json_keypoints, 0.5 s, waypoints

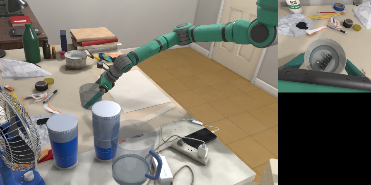R 815 135 40, 60 23 -77, 35 -93 0, 128. Camera 287 1130 775, 21 -83 -52, -95 -30 8
{"arm": {"points": [743.1, 107.8, 131.6, 788.7, 204.4, 39.7, 841.2, 66.0, 39.4]}}

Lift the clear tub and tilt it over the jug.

{"arm": {"points": [743.0, 108.0, 132.0, 793.9, 191.2, 40.0, 836.2, 79.5, 39.9]}}
